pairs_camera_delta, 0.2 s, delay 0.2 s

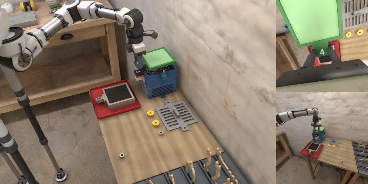R 3 -137 1194, 10 72 69, 33 63 -71, 43. Base. Camera 865, -6 -76 -65

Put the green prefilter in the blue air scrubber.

position x=+0 y=+10 z=+33 rotation rx=+0.5 ry=+0.1 rz=-0.2 grip=-11 | base forward=+0 left=+0 turn_left=+0.0
